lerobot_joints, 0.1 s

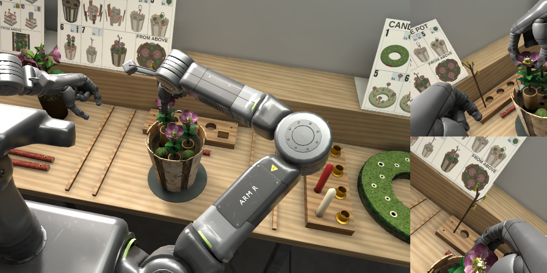R joints 127 39 -107 107 89 -64 66, 484 -95 1170, -2 14 -99, 99 13 0, 29, tips 15 25 124, 23 70 125, 6 67 124, -10 42 58, -22 41 52. L joints 86 50 -56 125 75 -75 63, 419 87 1177, 4 -39 -92, -95 28 -16, 22, tips 15 -21 124, 15 -72 125, 6 -43 74, -10 -41 66, -21 -39 59. Torso joints 327. Base. Camera -194 -288 1796, 68 8 -73, 17 -98 6
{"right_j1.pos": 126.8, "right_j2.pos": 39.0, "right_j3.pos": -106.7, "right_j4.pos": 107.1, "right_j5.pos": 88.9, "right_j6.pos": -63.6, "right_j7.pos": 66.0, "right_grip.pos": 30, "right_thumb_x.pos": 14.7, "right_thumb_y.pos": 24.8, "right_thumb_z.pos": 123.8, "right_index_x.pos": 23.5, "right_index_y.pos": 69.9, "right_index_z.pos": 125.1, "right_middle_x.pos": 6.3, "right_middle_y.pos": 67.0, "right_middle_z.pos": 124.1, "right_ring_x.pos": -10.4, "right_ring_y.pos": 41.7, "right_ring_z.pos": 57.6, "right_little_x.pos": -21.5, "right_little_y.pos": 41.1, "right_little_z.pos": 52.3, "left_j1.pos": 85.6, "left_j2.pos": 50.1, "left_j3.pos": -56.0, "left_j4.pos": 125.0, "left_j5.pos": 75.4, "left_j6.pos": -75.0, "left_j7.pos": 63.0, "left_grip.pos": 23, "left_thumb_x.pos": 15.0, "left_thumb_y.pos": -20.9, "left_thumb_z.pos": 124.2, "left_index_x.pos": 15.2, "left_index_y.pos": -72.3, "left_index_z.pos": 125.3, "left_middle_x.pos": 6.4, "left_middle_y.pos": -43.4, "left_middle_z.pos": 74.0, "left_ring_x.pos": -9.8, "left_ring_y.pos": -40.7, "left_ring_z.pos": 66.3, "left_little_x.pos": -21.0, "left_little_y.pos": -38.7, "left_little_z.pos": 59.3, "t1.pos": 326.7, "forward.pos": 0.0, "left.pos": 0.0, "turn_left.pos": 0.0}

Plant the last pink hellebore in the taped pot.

{"right_j1.pos": 127.4, "right_j2.pos": 38.7, "right_j3.pos": -107.7, "right_j4.pos": 107.2, "right_j5.pos": 89.0, "right_j6.pos": -62.9, "right_j7.pos": 66.3, "right_grip.pos": 15, "right_thumb_x.pos": 15.2, "right_thumb_y.pos": 29.5, "right_thumb_z.pos": 123.0, "right_index_x.pos": 23.7, "right_index_y.pos": 66.7, "right_index_z.pos": 124.2, "right_middle_x.pos": 6.3, "right_middle_y.pos": 65.8, "right_middle_z.pos": 123.9, "right_ring_x.pos": -10.6, "right_ring_y.pos": 42.0, "right_ring_z.pos": 57.3, "right_little_x.pos": -20.7, "right_little_y.pos": 40.2, "right_little_z.pos": 53.1, "left_j1.pos": 85.5, "left_j2.pos": 50.2, "left_j3.pos": -56.0, "left_j4.pos": 125.0, "left_j5.pos": 75.4, "left_j6.pos": -74.9, "left_j7.pos": 63.0, "left_grip.pos": 23, "left_thumb_x.pos": 14.9, "left_thumb_y.pos": -21.0, "left_thumb_z.pos": 124.3, "left_index_x.pos": 15.2, "left_index_y.pos": -72.7, "left_index_z.pos": 125.4, "left_middle_x.pos": 6.4, "left_middle_y.pos": -43.5, "left_middle_z.pos": 74.2, "left_ring_x.pos": -9.8, "left_ring_y.pos": -40.8, "left_ring_z.pos": 66.4, "left_little_x.pos": -20.7, "left_little_y.pos": -38.6, "left_little_z.pos": 59.2, "t1.pos": 327.4, "forward.pos": 0.0, "left.pos": 0.0, "turn_left.pos": 0.0}
